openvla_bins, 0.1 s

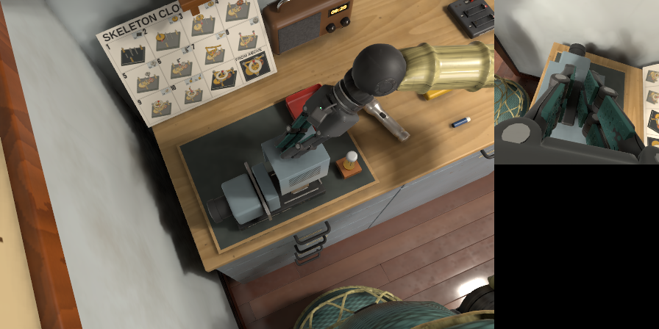R 90 -37 842, -57 53 63, -39 -85 35, 15. Camera 1086, -11 -34 -93

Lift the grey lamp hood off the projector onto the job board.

128 128 128 128 128 128 17
